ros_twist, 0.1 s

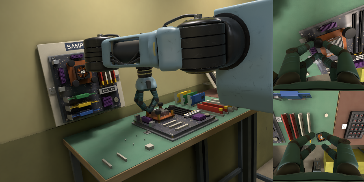R 385 -326 126, 0 0 -100, 0 -100 0, 16, tips 19 -16 131, 19 16 131, -19 16 131, -19 -17 131. L 494 70 72, 0 1 -100, -35 -94 -1, 17, tips 19 16 130, 19 -17 131, -19 -4 131, -19 4 130. Base. Camera -227 592 350, 82 -54 -22, -57 -82 -11

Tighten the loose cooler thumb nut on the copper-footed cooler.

right_twist: {linear: {x: 0.000, y: 0.000, z: 0.000}, angular: {x: 0.00, y: 0.00, z: 0.00}}
right_gripper: {position: 0.016}
right_thumb: {thumb_x: 0.000, thumb_y: 0.000, thumb_z: 0.000}
right_index: {index_x: 0.000, index_y: 0.000, index_z: 0.000}
right_middle: {middle_x: 0.000, middle_y: 0.000, middle_z: 0.000}
right_ring: {ring_x: 0.000, ring_y: 0.000, ring_z: 0.000}
left_twist: {linear: {x: 0.011, y: 0.016, z: 0.000}, angular: {x: 0.01, y: 0.01, z: -1.16}}
left_gripper: {position: 0.002}
left_thumb: {thumb_x: 0.000, thumb_y: 0.000, thumb_z: 0.000}
left_index: {index_x: 0.000, index_y: 0.000, index_z: 0.000}
left_middle: {middle_x: 0.000, middle_y: 0.000, middle_z: 0.000}
left_ring: {ring_x: 0.000, ring_y: 0.000, ring_z: 0.000}
cmd_vel: {linear: {x: 0.000, y: 0.000}, angular: {z: 0.00}}
